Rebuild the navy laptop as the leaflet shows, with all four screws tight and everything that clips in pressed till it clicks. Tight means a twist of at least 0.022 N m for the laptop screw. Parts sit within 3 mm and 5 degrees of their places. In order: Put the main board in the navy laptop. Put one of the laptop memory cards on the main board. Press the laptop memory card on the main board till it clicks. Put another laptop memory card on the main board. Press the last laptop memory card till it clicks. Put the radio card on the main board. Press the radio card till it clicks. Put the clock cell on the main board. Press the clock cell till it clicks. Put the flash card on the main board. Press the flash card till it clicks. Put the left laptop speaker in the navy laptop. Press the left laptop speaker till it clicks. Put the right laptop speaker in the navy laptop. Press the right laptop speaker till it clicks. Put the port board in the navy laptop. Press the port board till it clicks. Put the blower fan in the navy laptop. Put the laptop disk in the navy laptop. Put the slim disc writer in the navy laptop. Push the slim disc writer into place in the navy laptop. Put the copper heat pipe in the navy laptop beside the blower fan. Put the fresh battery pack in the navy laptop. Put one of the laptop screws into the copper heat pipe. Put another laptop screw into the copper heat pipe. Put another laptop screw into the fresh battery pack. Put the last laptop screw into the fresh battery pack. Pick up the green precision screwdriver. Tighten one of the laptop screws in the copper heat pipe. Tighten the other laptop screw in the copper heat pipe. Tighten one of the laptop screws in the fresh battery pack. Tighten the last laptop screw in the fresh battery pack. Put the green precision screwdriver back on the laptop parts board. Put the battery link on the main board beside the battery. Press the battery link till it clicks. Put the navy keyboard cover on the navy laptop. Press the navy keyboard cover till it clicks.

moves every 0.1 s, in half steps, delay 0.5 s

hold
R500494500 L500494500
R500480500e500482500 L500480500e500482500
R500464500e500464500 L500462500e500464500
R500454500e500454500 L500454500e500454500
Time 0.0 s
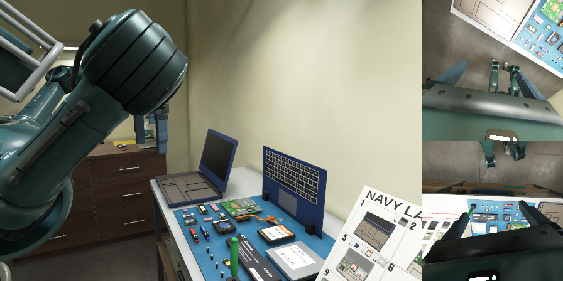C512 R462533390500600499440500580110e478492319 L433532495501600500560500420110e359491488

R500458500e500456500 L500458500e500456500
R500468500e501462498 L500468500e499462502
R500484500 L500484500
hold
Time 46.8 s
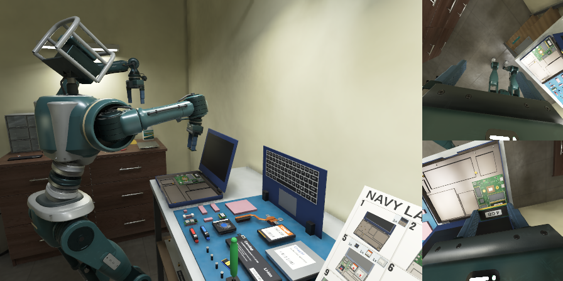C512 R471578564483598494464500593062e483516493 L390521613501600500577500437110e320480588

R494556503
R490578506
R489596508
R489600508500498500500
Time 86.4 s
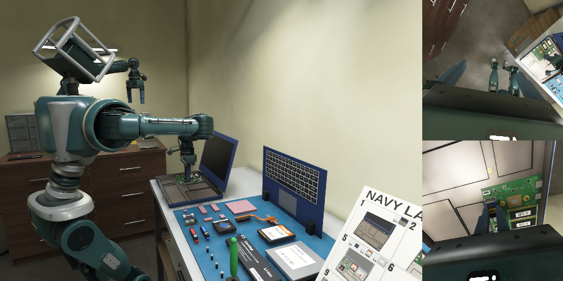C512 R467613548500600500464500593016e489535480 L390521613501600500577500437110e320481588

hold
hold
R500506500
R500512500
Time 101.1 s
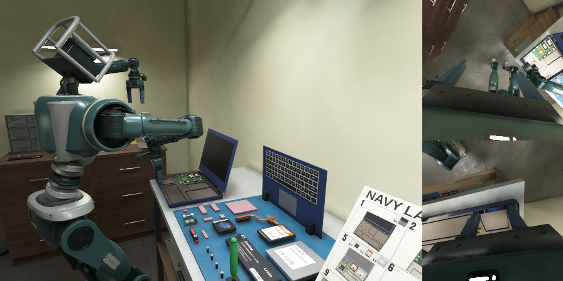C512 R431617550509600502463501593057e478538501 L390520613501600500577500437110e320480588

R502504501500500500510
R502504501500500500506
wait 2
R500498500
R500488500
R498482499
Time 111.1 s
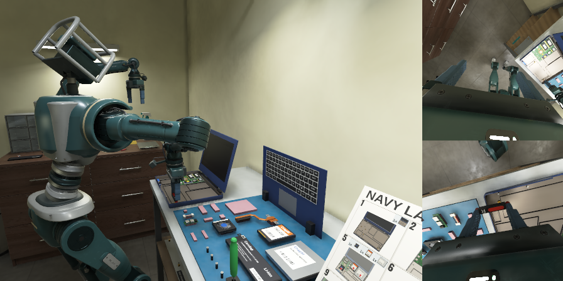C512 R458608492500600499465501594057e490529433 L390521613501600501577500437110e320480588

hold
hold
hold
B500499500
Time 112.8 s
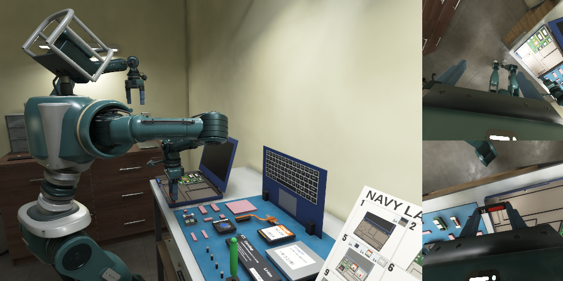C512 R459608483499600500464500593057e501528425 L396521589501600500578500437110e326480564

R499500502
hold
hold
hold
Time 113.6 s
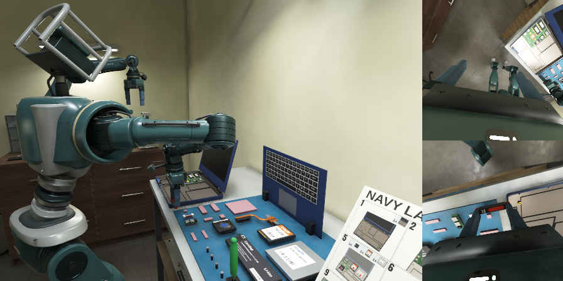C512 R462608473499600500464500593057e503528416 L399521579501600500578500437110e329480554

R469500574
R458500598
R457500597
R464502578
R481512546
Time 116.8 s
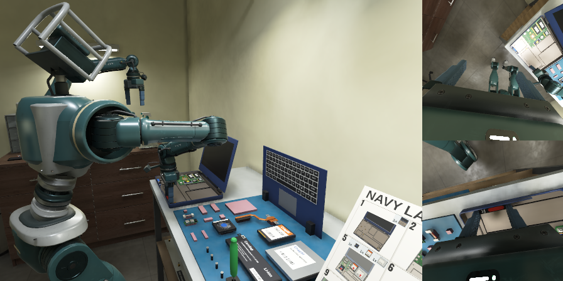C512 R452617498500600499463500593057e499533448 L399521579501600500578500437110e329480554

R500482500
R500482500
R500490500
R500494500
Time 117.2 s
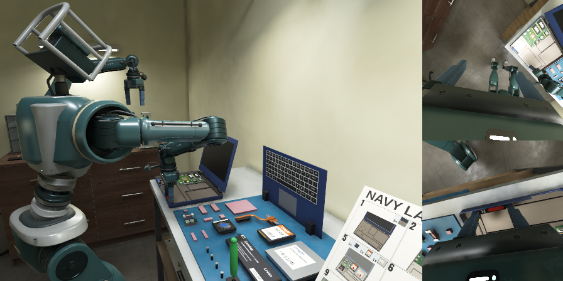C512 R452617498500600499463501593063e499533448 L399521579501600500578500437110e329480554

hold
R500498500500500500467
hold
hold
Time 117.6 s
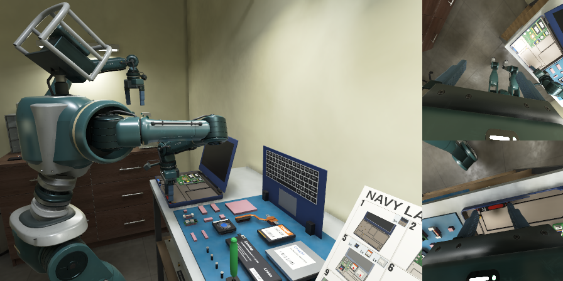C512 R452614498500600499463500593063e500531447 L399521579501600500578500437110e329480554

hold
hold
hold
R500504500
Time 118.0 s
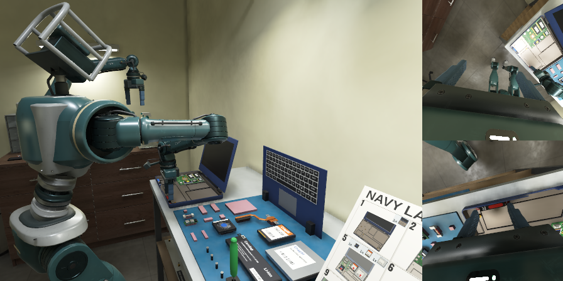C512 R452613498500600499463500593056e500531447 L399521579501600500578500437110e329480554

R500512500
R498516499
R498518499
R500518500
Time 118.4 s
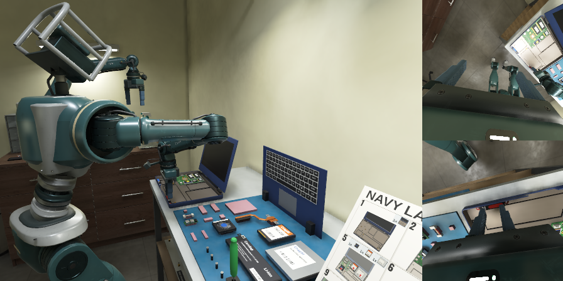C512 R452613498500600499463500593030e500531447 L399521579501600500578500437110e329480554

R500524500
R500528500
R500534500
R500536500
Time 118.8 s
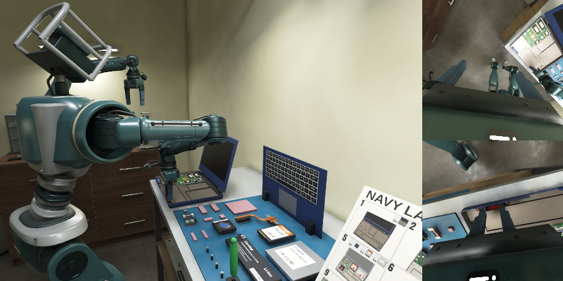C512 R452615498500600499463501593030e500532447 L399521579501600500578500437110e329480554

R502502501
hold
R501502503
hold
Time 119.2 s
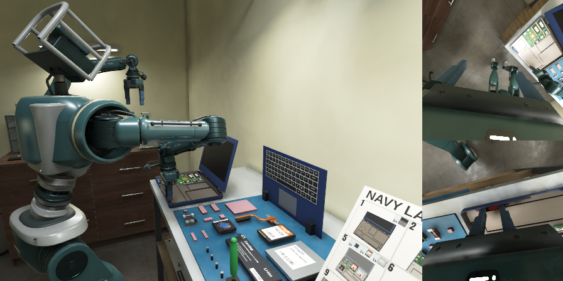C512 R452616498500600499463500593030e499533447 L398520579501600501578500437110e329480554

hold
R498488499
R502472496500502500500
R510466485501516498500
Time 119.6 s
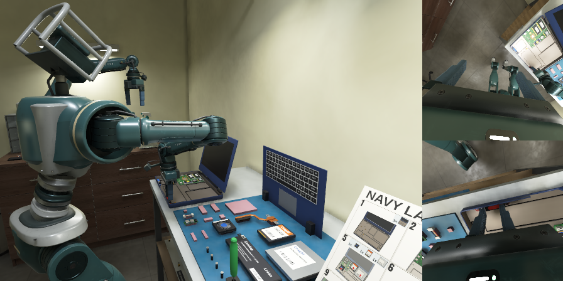C512 R452616498500600499463501593030e500533447 L399521579501600500578500437110e329480554

R519470467502534496528
R535476446501556494500
R547478427500574491500
R552486417500584491500e514492404
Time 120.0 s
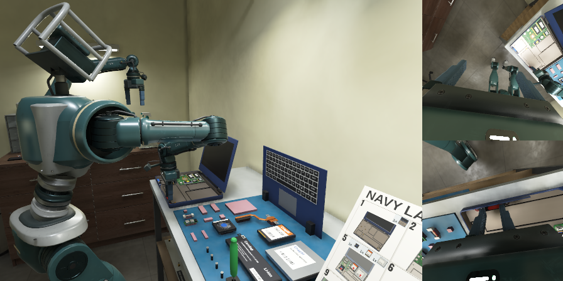C512 R452614498500600499463501593030e500531447 L399521579501600500578500437110e329480554

R552494412498588490500e509494401
R552500412496588491500e501500402
R550500411495588493500e493504400
R550500411495588493500e485504398
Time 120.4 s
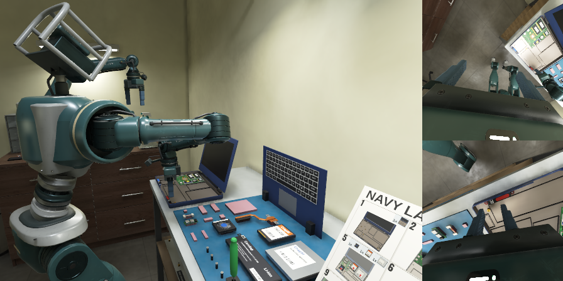C512 R457608489503600500492501600045e503529434 L399521579501600500578500437110e329480554

R548500412493586492500e481502402
R541502425492572494500
R531504444493556496500
R518512469496532498500
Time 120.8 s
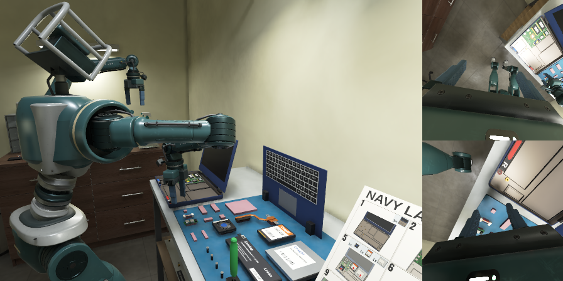C512 R468607471508600494553501585058e503529412 L399521579501600500578500437110e329480554

R506520488
R502516496
R500506500
R500500500500500500500
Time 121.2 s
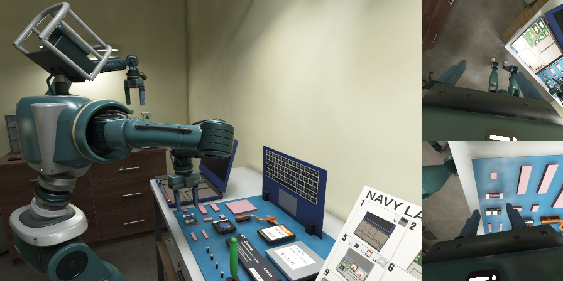C512 R477607455507599485590500544058e499529395 L399521579501600500578500437110e329480554

hold
hold
hold
hold
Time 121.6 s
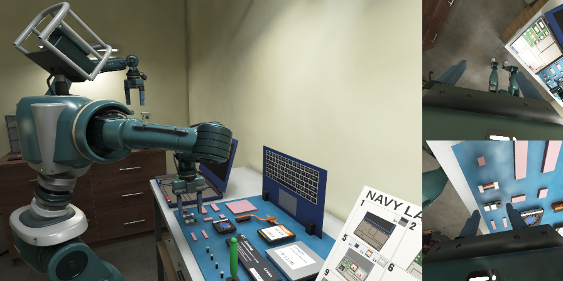C512 R478610452506598484594500535058e498530394 L399521579501600500578500437110e329480554

R498510499
R499522497
R500526496
R499522497
R500512500
R500504500
hold
R500500500500500500468
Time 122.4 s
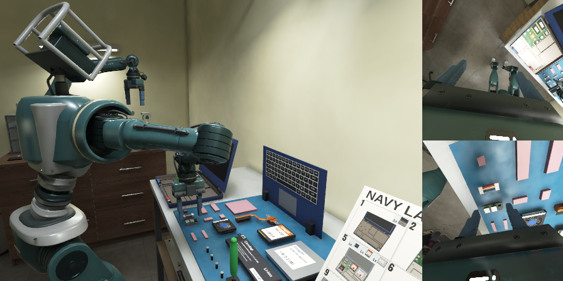C512 R478613451506598484594500535058e498531394 L399521579501600500578500437110e329480554

hold
hold
hold
hold
hold
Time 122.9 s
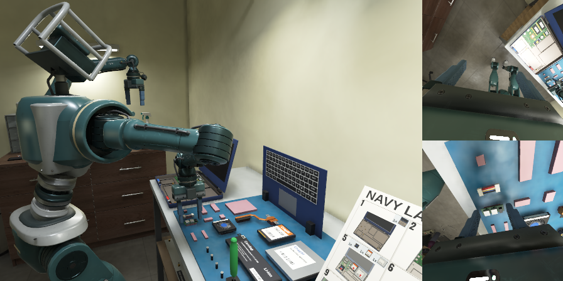C512 R478615451506598484594500535057e499532395 L399521579501600500578500437110e329480554

hold
hold
R500484500
R499470506
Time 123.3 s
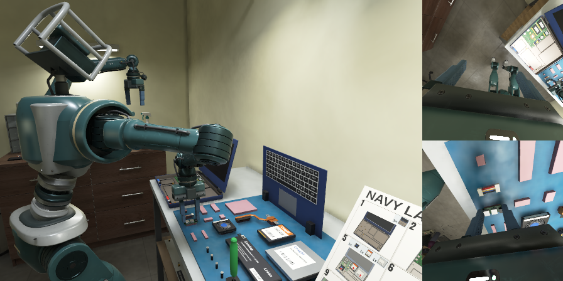C512 R478615451506598484594500535040e499532395 L399521579501600500578500437110e329480554

R493470526
R488480550
R482490583e528490602
R477496610500498500500e524494632
R473498626e515500641
R471500622502498501500e501502633
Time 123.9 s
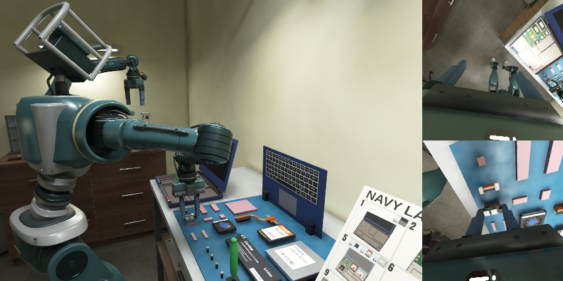C512 R478610453506599484594500535040e499531396 L399520579501600500578500437110e329480554

R475500604e493506605
R482504578502498501500e490506576
R490514545
R498522517
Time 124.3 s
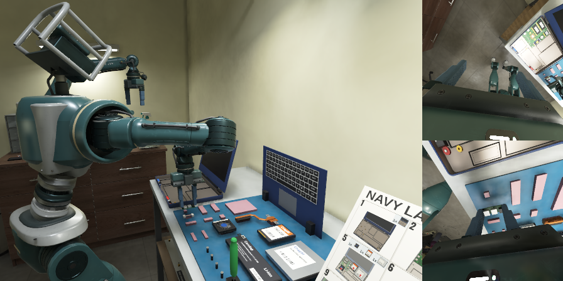C512 R473609474507598483593500536040e504530421 L399520579501600501578500437110e329479554

R501518503
hold
hold
hold
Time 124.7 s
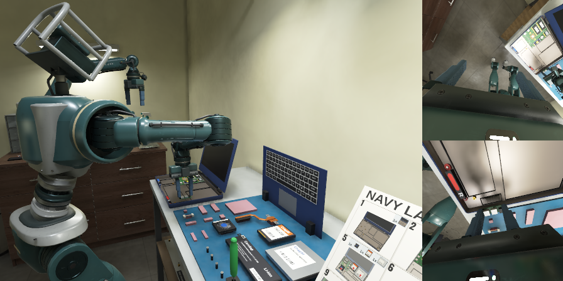C512 R470610491506598484593500537040e502531439 L399521579501600500578500437110e329480554

hold
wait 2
R499506497
R497512496
R497518496
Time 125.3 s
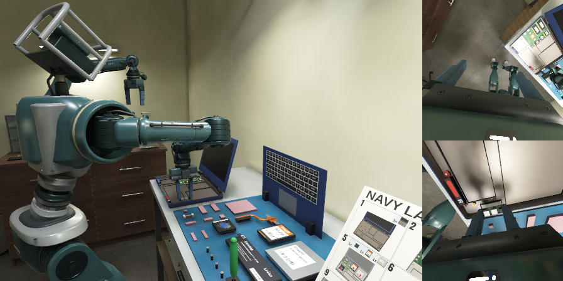C512 R470612491506599484593500537040e502532439 L399521579501600500578500437110e329480554

R498518499
R500518500
R500514500
R500508500
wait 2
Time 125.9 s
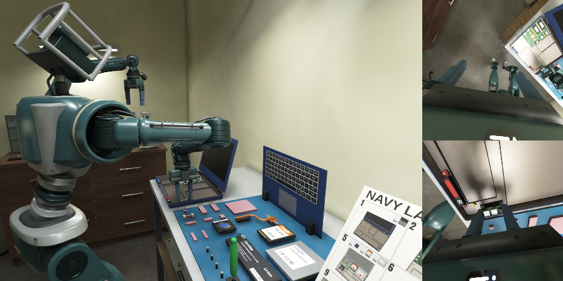C512 R469615491506598484593500537040e502534439 L399521579501600500578500437110e329480554

hold
hold
hold
hold
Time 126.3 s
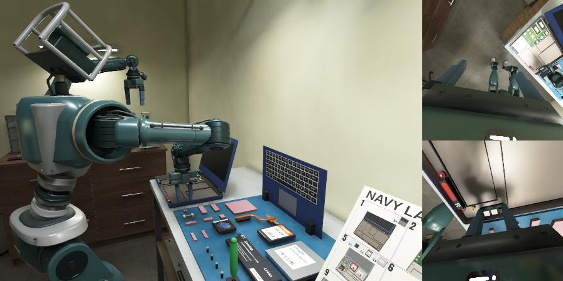C512 R469617491506598484593500537040e501534440 L399521579501600500578500437110e329480554

R500504500500500500510
R500504500500500500507
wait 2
R498494499
R500486500
R500482500
R500484500
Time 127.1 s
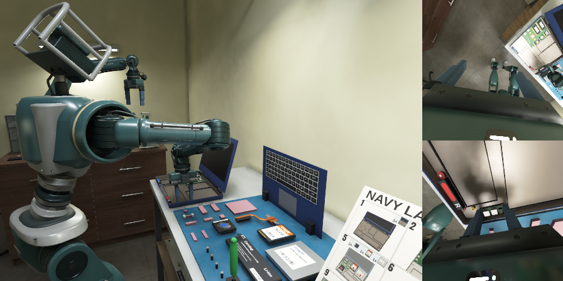C512 R469617491506598484593500537047e501535440 L399521579501600500578500437110e329480554

R500490500
hold
R500498500500500500460
R500500500500500500460
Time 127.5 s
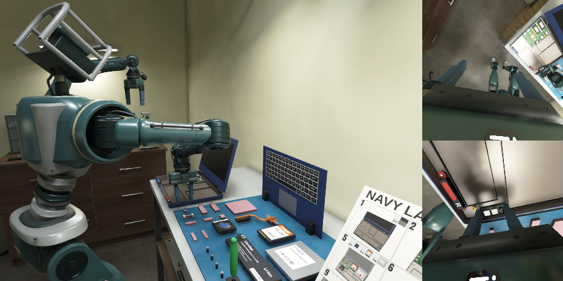C512 R469616491506598484593500537047e502534439 L399521579501600500578500437110e329480554

R500500500500500500460
R500500500500500500467
hold
hold
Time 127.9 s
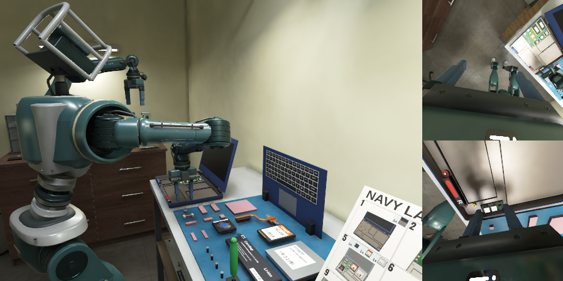C512 R469614491506598484593500537046e502533439 L399521579501600500578500437110e329480554

hold
hold
R498504499509500505500
R495508497526500511500
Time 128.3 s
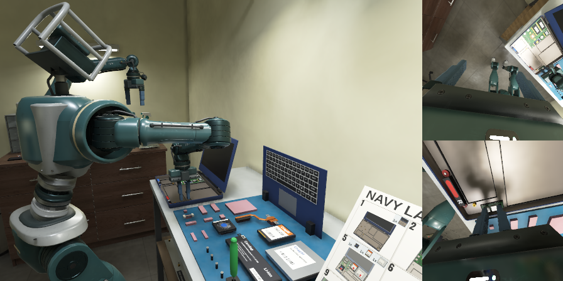C512 R469614491506598484593500537011e502533439 L399521579501600500578500437110e329480554

R493514496530500511500
R495516497
R497518501505500503500
R501520503
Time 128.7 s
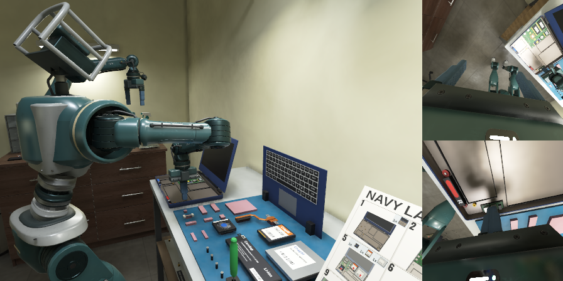C512 R469614491506599484593500537000e502533438 L399521579501600500578500437110e329480554

R500526500
R502530501
R502534501
hold
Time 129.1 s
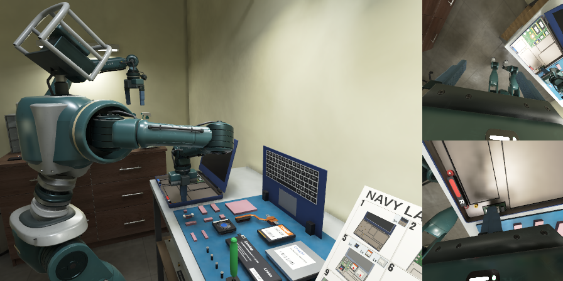C512 R468616490500600500593500537000e503535430 L399520579501600500578500437110e329480554

hold
hold
hold
hold
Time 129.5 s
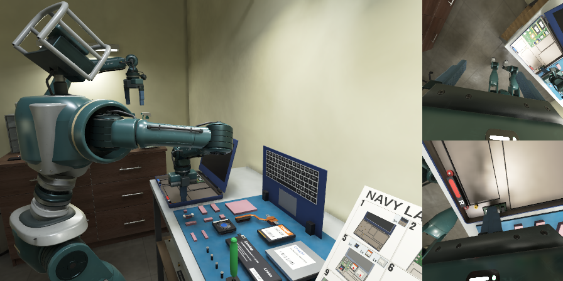C512 R468616490500600500593500537000e503535429 L398520579501600501578500437110e329480554

R500518500
R500500500
R502480496502504501500
R508460488503510499500e504474475
R526456466500530500500
R546466445500550500540
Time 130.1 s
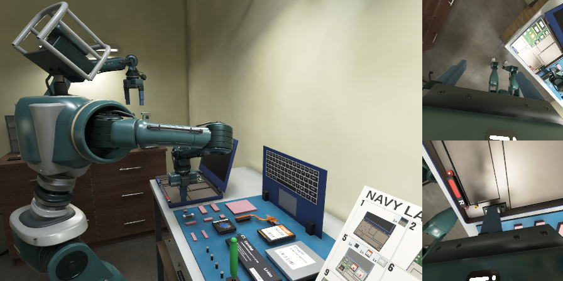C512 R468616490500600500593500537000e503535430 L398521579501600501578500437110e329480554

R559476429500568500540
R564482420500576500540
R568490416500578500540
R568496416500578500540
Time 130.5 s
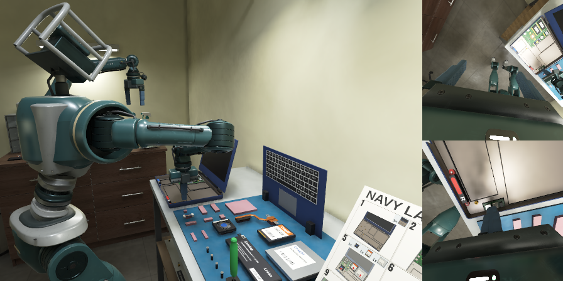C512 R470610487500600500596500527000e504532424 L398520579501600500578500437110e329480554

R569500414499580502540
R569502414499580502540
R568502416500578500500
R566500420498576499500
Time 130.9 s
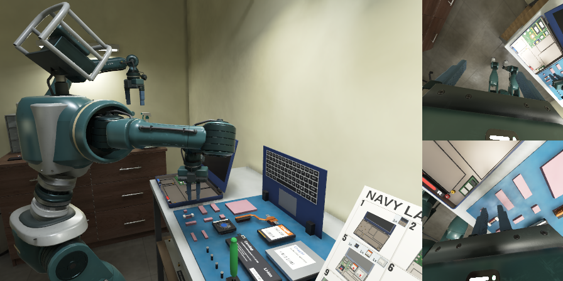C512 R483606471500600501597500476031e501530401 L399520579501600500578500437110e329480554

R558500431498566499500
R544504446500552500500
R525514468500530500500
R512520486
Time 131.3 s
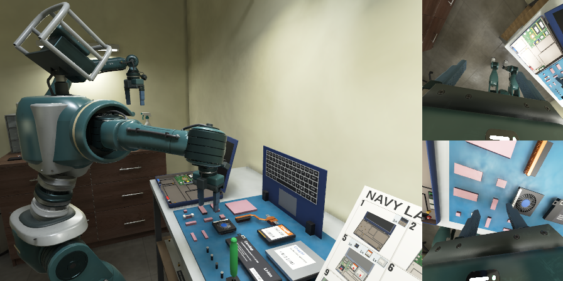C512 R497606454499600501568501427067e492530381 L399521579501600500578500437110e329480554

R504516497
hold
hold
hold
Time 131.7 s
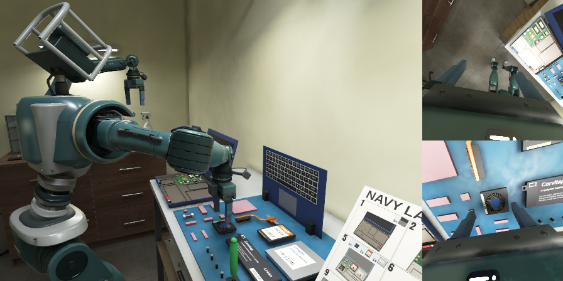C512 R507607442500600501535501406080e486530373 L399520579501600500578500437110e329480554

hold
hold
hold
R499514502
R498526504
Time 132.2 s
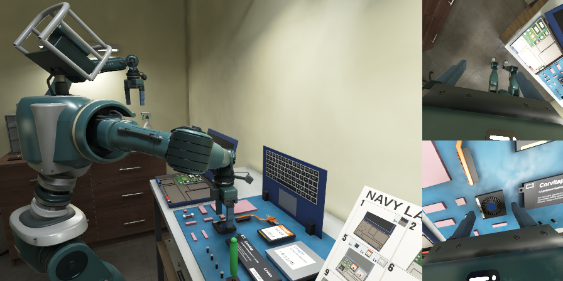C512 R507609442500600500535500406080e487530374 L399521579501600500578500437110e329480554

R498530504
R499524502
R500514500
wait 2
R500500500500500500469
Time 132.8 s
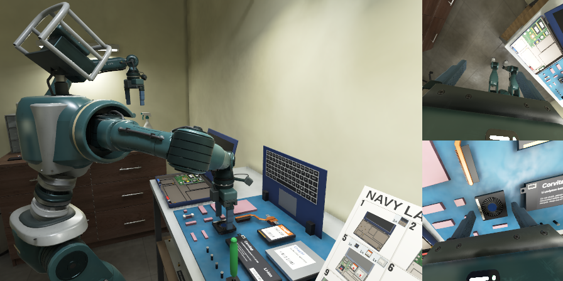C512 R507613442500600500535500406080e488530375 L399521579501600500578500437110e329480554

hold
hold
hold
hold
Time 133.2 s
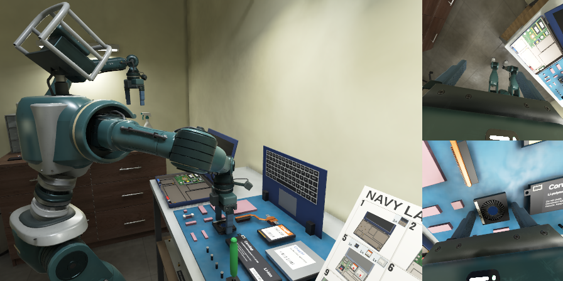C512 R507615442500600500535500406080e488530376 L399521579501600500578500437110e329480554

hold
hold
hold
R500486500
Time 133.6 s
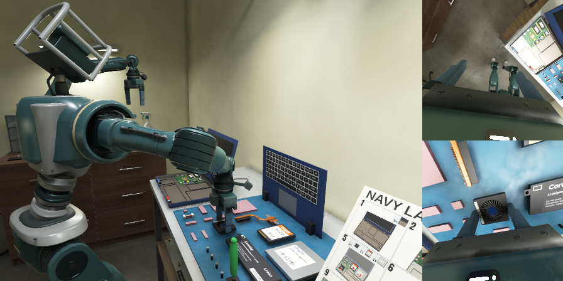C512 R507615442500600500535500406063e488530376 L399521579501600500578500437110e329480554

R498472504
R488470519
R475476539
R457480570
R445482593e547500574
R437484605e552496592
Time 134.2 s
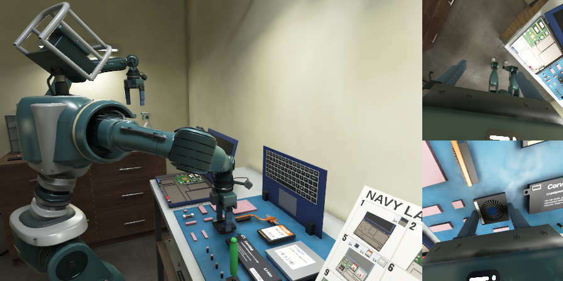C512 R507612442500600500535500406063e488530375 L399521579501600500578500437110e329480554

R436484606e548494604
R434488606
R434492606
R433496607502498501500
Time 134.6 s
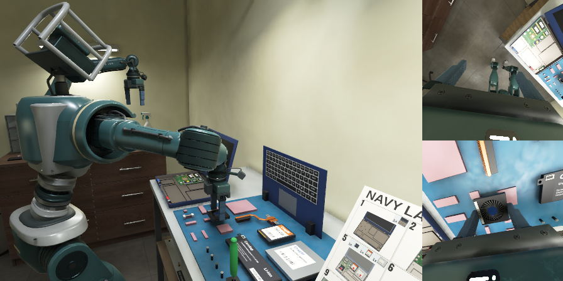C512 R499608455500600500535500406063e494530384 L399520579501600501578500437110e329480554

R433498607
R435500608e500504626
R436500606e489502625
R434500606e479500624
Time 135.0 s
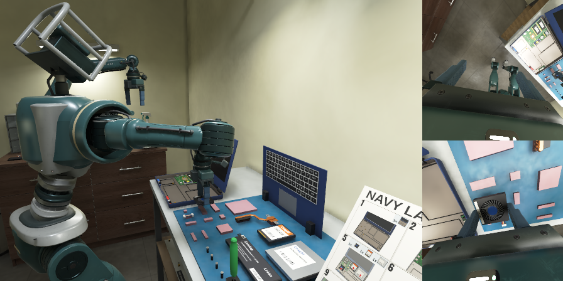C512 R486605478500600499535499406063e502530408 L399521579501600500578500437110e329480554

R434500606
R433500607
R434504606
R435510604
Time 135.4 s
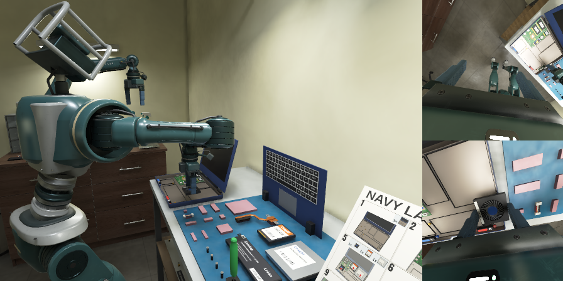C512 R472605500500600500536500407063e503531434 L399520579501600501578500437110e329479554

R437514605
R437518605
R439520601502498501500
R448520583
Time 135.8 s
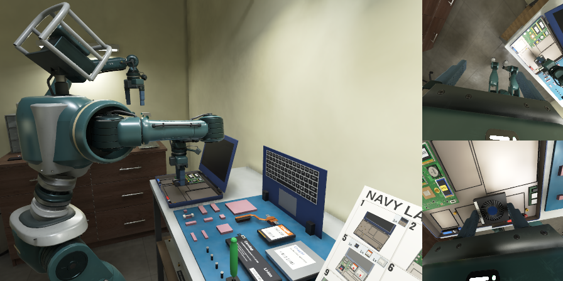C512 R458606522500600499536499407063e494533459 L399521579501600500578500437110e329480554

R462518564
R482522536
R494526515
R501518503
